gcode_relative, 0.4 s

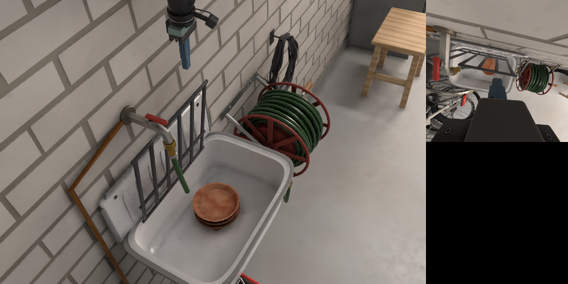R 589 44 624, 6 -6 -100, -62 -78 1, 0. Camera 663 972 1303, -8 -67 -74, -97 23 -10

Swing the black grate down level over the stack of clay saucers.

G91 G1 X16.7 Y-16.6 Z-84.7 A0.0 B-0.9 C-4.8 S0.4
